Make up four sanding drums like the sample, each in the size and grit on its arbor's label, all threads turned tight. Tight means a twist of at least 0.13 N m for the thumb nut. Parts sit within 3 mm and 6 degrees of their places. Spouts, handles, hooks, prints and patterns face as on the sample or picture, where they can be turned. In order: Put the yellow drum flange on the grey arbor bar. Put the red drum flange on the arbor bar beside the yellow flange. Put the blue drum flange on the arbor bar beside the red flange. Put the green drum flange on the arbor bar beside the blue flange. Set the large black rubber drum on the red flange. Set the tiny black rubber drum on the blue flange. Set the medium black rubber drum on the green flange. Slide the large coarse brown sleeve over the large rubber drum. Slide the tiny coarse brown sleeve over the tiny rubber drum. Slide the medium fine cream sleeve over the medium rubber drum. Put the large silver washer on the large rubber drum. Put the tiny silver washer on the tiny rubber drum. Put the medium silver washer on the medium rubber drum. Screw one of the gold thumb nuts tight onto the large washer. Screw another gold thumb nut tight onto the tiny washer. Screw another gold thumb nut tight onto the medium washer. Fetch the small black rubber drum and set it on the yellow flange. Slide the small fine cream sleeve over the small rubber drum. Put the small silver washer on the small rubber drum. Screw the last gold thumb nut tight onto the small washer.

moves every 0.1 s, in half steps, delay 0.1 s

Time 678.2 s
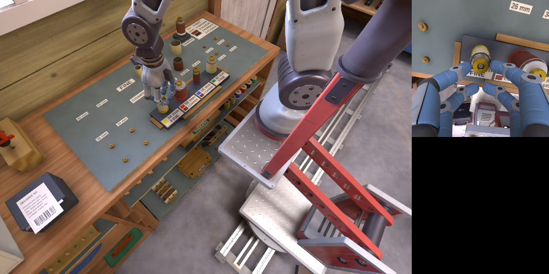C560 R466626362501600500548500588029t518478647i518523647m482513644r482488644e525491354

Ri500500499m500508502r500492502
Ri500498500
Rr500497500
Rr500498500
Rm500501500
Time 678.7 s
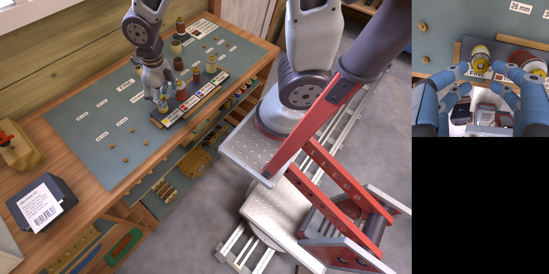C560 R466626362501600500548500588033t518476646i518524647m482523646r482477646e525491354

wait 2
R500484500t500498500i500502500m500503500r500497500
R500466500t500494500i500506500m500506500r500494500
R500444500t500491500i500509500m500509500r500491500
R500428500t500490500i500511500m500511500r500489500
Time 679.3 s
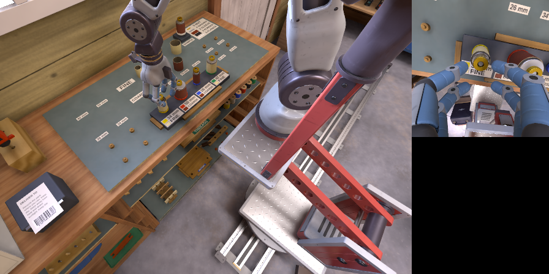C560 R466623362501600500548500588036t518474647i518526647m482526647r482474646e527490353

R500418500t500491500i500509500m500510500r500491500
R500420500i500506500r500494500
R500434500
R500450500m500501500
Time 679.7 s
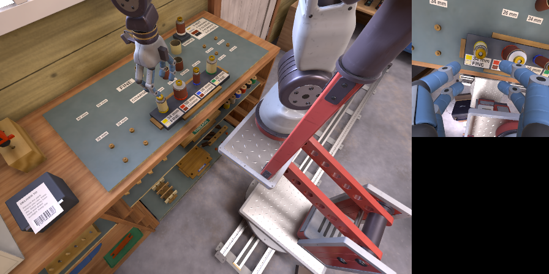C560 R466607362501600500548500588058t518463647i518536647m482537647r482464646e539487352

R500474500
hold
hold
hold
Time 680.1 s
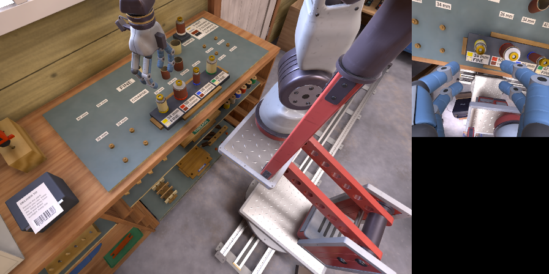C560 R466600362501600500548500588060t518462647i518537647m482538647r482463646e543486351

hold
R501512501500492500500t500504500i500496500m500497500r500503500
R501524504500482500500t500507500i500493500m500493500r500507500
R501538504500472500500t500510500i500490500m500490500r500510500
R503548506500468500500t500511500i500489500m500488500r500512500
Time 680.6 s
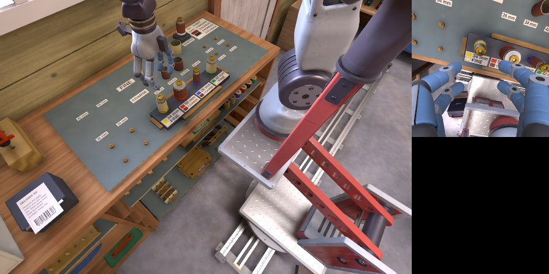C560 R466604363501600500540500592051t518466647i518533647m482534647r482466646e541486351

R503554506500466500500t500503499i500495499m500495499r500505499
R503554506500468500500t500512497i500482495m500482495r500518495
R501552504500476500500t500502500i500498500m500498500r500501500
R500546503500482500500t500502500i500496500m500496500r500503500
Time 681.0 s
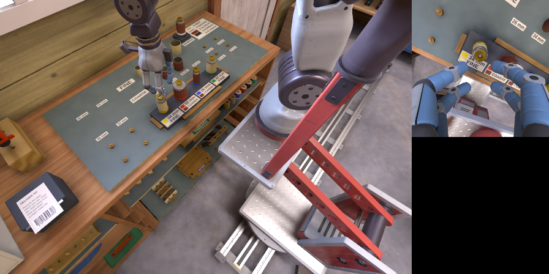C560 R466615364502600500517500599026t518478645i518520645m482520644r482480644e535488353

R499538501t500511497i500485495m500485495r500514496
R500532500t500499501i500503501m500503501r500498501
R500526500r500495502
R500522500
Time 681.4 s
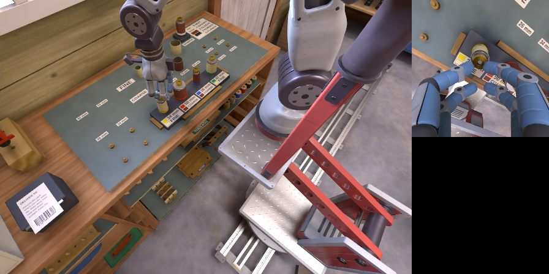C560 R466623364502600500511500599018t518481645i518515644m482515644r482485644e528490354

R500518500
R500514500
R500508500
R500504500
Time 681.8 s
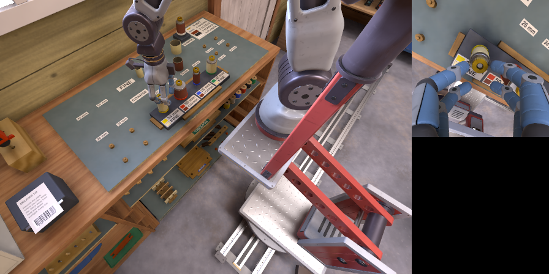C560 R466626364502600500512500599031t518476647i518523646m482523646r482477646e525491354

hold
hold
R500500500500504500500t500504500i500497500m500497500r500503500
R499500499500506500500t500507500i500493500m500494500r500507500
R499500499500506500500t500510500i500490500m500490500r500510500
